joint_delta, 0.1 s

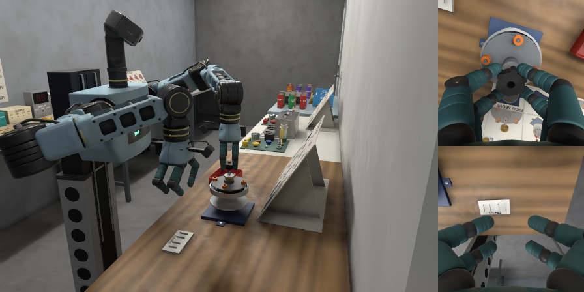R joints 113 88 -95 122 -80 104 -44, 362 -364 184, 0 0 -100, -19 -98 0, 37, tips 19 -26 111, 19 26 111, -19 26 111, -19 -26 110. L joints 115 -10 -108 64 -58 82 163, 451 -111 168, 0 0 -100, -8 100 0, 18, tips 18 15 129, 19 -20 131, -19 -15 129, -19 20 131. Torso joints 643. Base. Camera 570 -1043 517, -15 94 -30, 99 16 0

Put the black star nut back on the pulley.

R500500500500500500500499t499500500i500501500m500501500r500499500 L499501499505499497503485t500499500i500507498m500502499r500492497 B500500500
